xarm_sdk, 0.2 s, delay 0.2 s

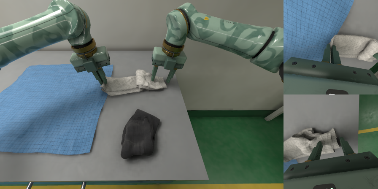R 639 -80 172, 0 16 -99, -1 -99 -16, 55. L 611 152 186, 3 -14 -99, 19 -97 14, 5. Base. Head 0 48. Camera 269 0 487, 67 0 -74, 0 -100 0
right.set_servo_cartesian([639.3, -79.6, 171.8, -170.7, 0.2, -0.3])
right.set_gripper_position(425)
left.set_servo_cartesian([611.2, 151.6, 186.3, 171.8, 0.0, 11.1])
left.set_gripper_position(37)
base.move(0.0, 0.0, 0.0)
head.move(-0.1, 48.1)

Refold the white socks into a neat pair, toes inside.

right.set_servo_cartesian([639.6, -79.8, 165.7, -170.7, 0.2, -0.3])
left.set_servo_cartesian([611.1, 151.5, 186.4, 171.8, 0.0, 11.1])
left.set_gripper_position(52)
head.move(-0.1, 48.2)
